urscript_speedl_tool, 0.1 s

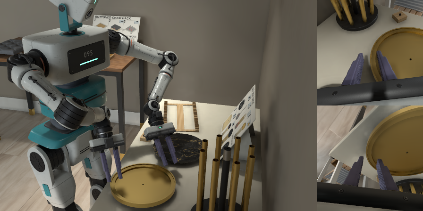R -173 838 1126, 22 87 -45, 90 0 43, 36. L 52 837 1235, 32 67 -67, -90 0 -43, 36. Base. Camera 930, 0 42 91, 100 0 0

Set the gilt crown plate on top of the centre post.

speedl(in_tool([0.037, -0.022, 0.098, 0.00, 0.00, 0.00]), a=5) # right
rq_move(182) # right
speedl(in_tool([-0.066, 0.013, 0.082, 0.00, 0.00, 0.00]), a=5) # left
rq_move(183) # left
set_base([0.000, 0.000, 0.00])
